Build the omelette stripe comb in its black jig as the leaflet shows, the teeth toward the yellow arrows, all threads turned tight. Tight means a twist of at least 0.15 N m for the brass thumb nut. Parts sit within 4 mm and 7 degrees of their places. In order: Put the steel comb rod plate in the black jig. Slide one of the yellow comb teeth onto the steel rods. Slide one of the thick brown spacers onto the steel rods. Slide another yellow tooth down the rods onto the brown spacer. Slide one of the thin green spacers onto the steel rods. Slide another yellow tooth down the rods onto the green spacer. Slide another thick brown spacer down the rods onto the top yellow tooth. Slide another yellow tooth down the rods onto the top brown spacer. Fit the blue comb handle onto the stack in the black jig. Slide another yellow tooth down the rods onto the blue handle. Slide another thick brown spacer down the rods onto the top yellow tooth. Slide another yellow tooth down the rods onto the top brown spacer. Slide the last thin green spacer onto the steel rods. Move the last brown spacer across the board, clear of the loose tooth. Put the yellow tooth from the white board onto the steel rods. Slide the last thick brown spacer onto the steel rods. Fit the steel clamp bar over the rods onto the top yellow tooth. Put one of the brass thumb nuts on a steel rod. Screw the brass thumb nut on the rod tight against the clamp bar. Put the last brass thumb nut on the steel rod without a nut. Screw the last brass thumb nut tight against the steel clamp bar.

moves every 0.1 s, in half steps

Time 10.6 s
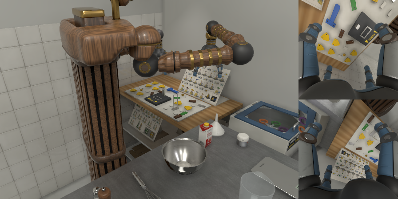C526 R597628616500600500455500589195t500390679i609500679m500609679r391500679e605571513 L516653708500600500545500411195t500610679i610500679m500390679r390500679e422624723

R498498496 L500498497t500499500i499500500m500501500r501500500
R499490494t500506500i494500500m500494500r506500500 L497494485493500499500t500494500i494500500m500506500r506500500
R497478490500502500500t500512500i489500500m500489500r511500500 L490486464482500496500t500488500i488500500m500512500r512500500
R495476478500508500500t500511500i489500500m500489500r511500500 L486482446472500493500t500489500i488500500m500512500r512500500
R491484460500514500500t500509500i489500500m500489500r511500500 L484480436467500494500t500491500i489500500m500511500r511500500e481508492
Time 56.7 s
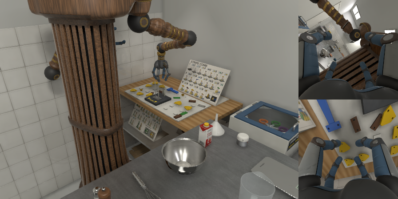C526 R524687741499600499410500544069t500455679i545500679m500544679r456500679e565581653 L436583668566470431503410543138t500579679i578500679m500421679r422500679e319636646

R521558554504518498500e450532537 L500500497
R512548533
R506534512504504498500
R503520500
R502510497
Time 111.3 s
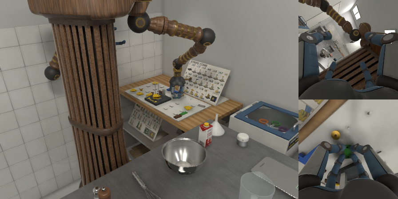C526 R555707688501600499435500424031t500474679i519502680m500525678r472499679e588571615 L436583668566470431503410543138t500579679i578500679m500421679r422500679e320636646

hold
hold
hold
Rr504501499
Rt500499500i500499499m499499499r502501499
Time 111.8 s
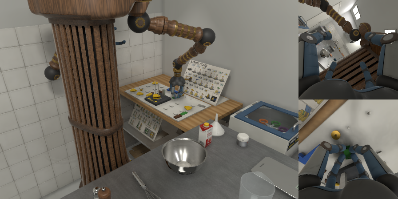C526 R555707688501600499435500424028t500476678i515501678m501524678r473499678e588571615 L436583668566470431503410543138t500579679i578500679m500421679r422500679e319636646

Rt500494501i509499501m499505500r497501500
Rt500489501i519499501m499511501r492501500
Rt500489501i521499502m499512502r490501501
Rm499509501
Ri507500500
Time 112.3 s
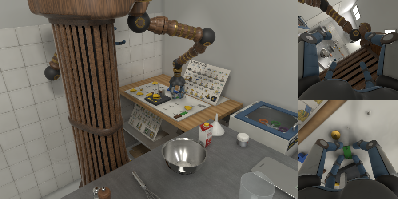C526 R555707688501600499435500424049t500465679i532500679m500534679r466500679e588571615 L436583668566470431503410543138t500579679i578500679m500421679r422500679e319636646

hold
Rm500501500
hold
hold
R494488498503498502500
R490476500505498504500
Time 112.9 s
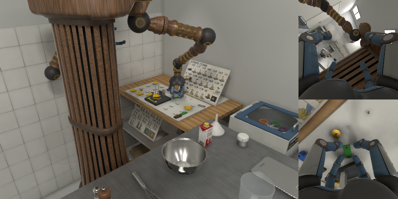C526 R554705688500600500436500423054t500463679i536500679m500537679r463500679e589571614 L436583668566470431503410543138t500579679i578500679m500421679r422500679e319636646

R493474499
R494480498500500503500
R496486499
R498490499502500501500
hold
